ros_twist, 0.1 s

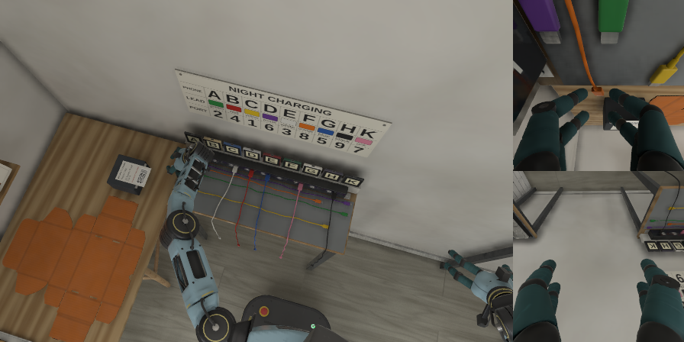R 391 -349 1230, 57 0 -82, 0 100 0, 112, tips 19 -66 131, 19 66 131, -19 66 131, -19 -66 131. L 549 591 877, 0 57 -82, -100 0 0, 28, tips 19 22 131, 19 -22 131, -19 -21 131, -19 21 131. Base. Camera 150 156 2227, 32 9 -94, 27 -96 0

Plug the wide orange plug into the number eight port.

right_twist: {linear: {x: 0.000, y: 0.000, z: 0.000}, angular: {x: 0.00, y: 0.00, z: 0.00}}
right_gripper: {position: 0.112}
right_thumb: {thumb_x: 0.000, thumb_y: 0.000, thumb_z: 0.000}
right_index: {index_x: 0.000, index_y: 0.000, index_z: 0.000}
right_middle: {middle_x: 0.000, middle_y: 0.000, middle_z: 0.000}
right_ring: {ring_x: 0.000, ring_y: 0.000, ring_z: 0.000}
left_twist: {linear: {x: 0.000, y: 0.004, z: -0.003}, angular: {x: 0.09, y: -0.01, z: 0.04}}
left_gripper: {position: 0.027}
left_thumb: {thumb_x: 0.000, thumb_y: 0.000, thumb_z: 0.000}
left_index: {index_x: 0.000, index_y: 0.000, index_z: 0.000}
left_middle: {middle_x: 0.000, middle_y: 0.000, middle_z: 0.000}
left_ring: {ring_x: 0.000, ring_y: 0.000, ring_z: 0.000}
cmd_vel: {linear: {x: 0.000, y: 0.000}, angular: {z: 0.00}}
